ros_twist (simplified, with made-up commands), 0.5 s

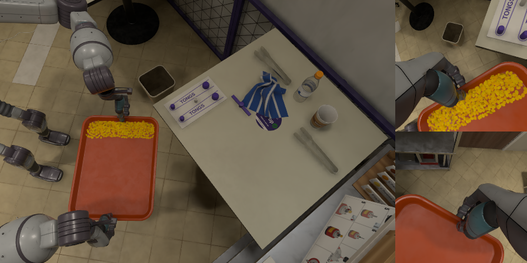R 811 -294 863, -11 56 -82, 15 -80 -57, 0, tips 22 55 151, 33 76 153, 9 75 153. L 733 101 863, 11 -57 -81, 15 -80 58, 0, tips 22 -55 151, 33 -74 154, 8 -73 153. Base. Camera 1102 -248 1884, -4 33 -94, 98 21 3

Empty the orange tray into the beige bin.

right_twist: {linear: {x: 0.000, y: 0.000, z: 0.000}, angular: {x: 0.00, y: 0.00, z: 0.00}}
right_gripper: {position: 0.000}
right_thumb: {thumb_x: 0.000, thumb_y: 0.000, thumb_z: 0.000}
right_index: {index_x: 0.000, index_y: 0.000, index_z: 0.000}
right_middle: {middle_x: 0.000, middle_y: 0.000, middle_z: 0.000}
left_twist: {linear: {x: 0.000, y: 0.000, z: 0.000}, angular: {x: 0.00, y: 0.00, z: 0.00}}
left_gripper: {position: 0.000}
left_thumb: {thumb_x: 0.000, thumb_y: 0.000, thumb_z: 0.000}
left_index: {index_x: 0.000, index_y: 0.000, index_z: 0.000}
left_middle: {middle_x: 0.000, middle_y: 0.000, middle_z: 0.000}
cmd_vel: {linear: {x: -0.047, y: 0.072}, angular: {z: -0.083}}
